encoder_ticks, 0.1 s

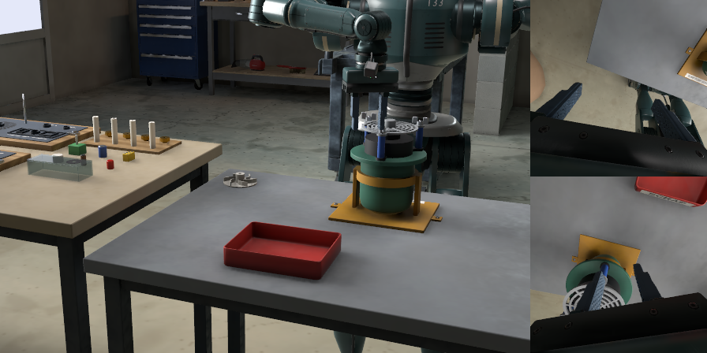R joints 99 19 -99 84 -81 86 44, 495 -53 236, -1 0 -100, 33 -94 0, 46. L joints 18 110 -8 128 112 -87 33, 299 373 310, 0 0 -100, 0 -100 0, 110. Torso joints 427. Base. Camera 2080 114 599, -93 -23 -29, -24 97 0
3174,2265,925,3002,1131,3024,2550,46,2252,3301,1961,3507,3320,1062,2426,110,427,0,0,2048

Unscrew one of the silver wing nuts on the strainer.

3174,2243,928,3002,1127,3020,2556,46,2253,3301,1959,3507,3320,1062,2425,110,427,0,0,2048
